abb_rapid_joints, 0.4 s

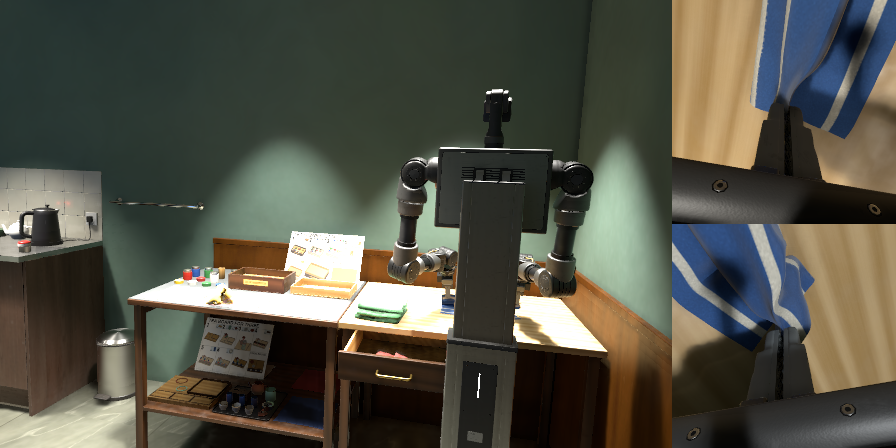R joints 5 0 -23 94 25 -75 -84, 512 -160 876, 41 1 -91, 90 -15 40, 2. L joints 6 8 -27 97 -5 -77 -53, 494 137 877, 40 -5 -92, -92 -7 -40, 3. Torso joints 939. Base. Camera -1644 58 1423, 95 28 -12, 28 -96 3
T_ROB_R: MoveAbsJ [5.5,0.2,-22.7,93.7,24.7,-75.0,-83.6], vmax, fine, tool0;
T_ROB_R: g_MoveTo 2.3;
T_ROB_L: MoveAbsJ [6.1,7.6,-27.4,96.8,-4.7,-76.5,-52.8], vmax, fine, tool0;
T_ROB_L: g_MoveTo 2.6;
Set_torso [938.7];
Set_base [0.0,0.0,0.0];

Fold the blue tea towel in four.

T_ROB_R: MoveAbsJ [8.4,0.5,-24.8,90.6,28.2,-82.1,-80.8], vmax, fine, tool0;
T_ROB_R: g_MoveTo 3.2;
T_ROB_L: MoveAbsJ [6.8,3.9,-23.6,94.2,-6.4,-82.6,-53.4], vmax, fine, tool0;
T_ROB_L: g_MoveTo 3.3;
